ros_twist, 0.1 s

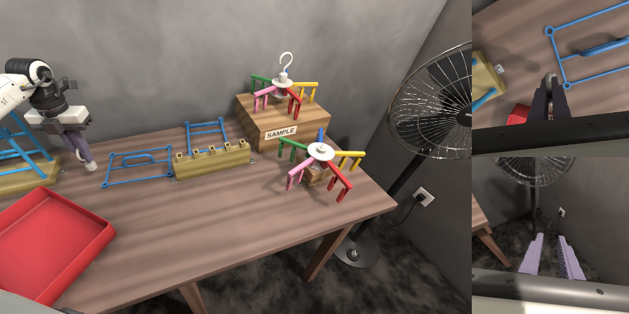R 450 -564 216, 76 -7 -64, -9 -100 0, 28. L 456 603 88, 0 1 -100, 35 -94 -1, 7. Base. Head 18 44. Camera 148 25 546, 68 22 -69, 31 -95 0

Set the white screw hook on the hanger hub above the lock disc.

right_twist: {linear: {x: 0.000, y: 0.000, z: 0.000}, angular: {x: 0.00, y: 0.00, z: 0.00}}
right_gripper: {position: 0.028}
left_twist: {linear: {x: -0.001, y: -0.125, z: 0.048}, angular: {x: 0.05, y: -0.06, z: -0.65}}
left_gripper: {position: 0.000}
cmd_vel: {linear: {x: 0.000, y: 0.000}, angular: {z: 0.00}}
head: {pan: 0.00, tilt: 0.00}
